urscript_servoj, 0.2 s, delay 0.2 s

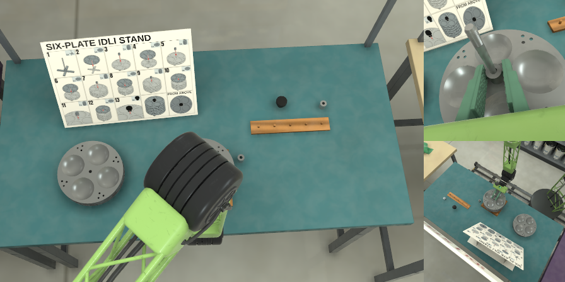R joints -5 61 122 137 61 -3, 835 215 112, 55 65 -53, 76 -64 0, 24. Torso joints 873. Base. Camera 538 -129 1497, 25 25 -93, 73 -69 1
servoj([-0.0895, 1.0589, 2.1378, 2.3837, 1.0573, -0.0461])
rq_move(197)
set_torso([0.873])
set_base([0.000, 0.000, 0.0000])

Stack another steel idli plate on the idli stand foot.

servoj([-0.0884, 1.0572, 2.1430, 2.3839, 1.0599, -0.0488])
rq_move(172)
set_base([0.000, 0.000, -0.0005])
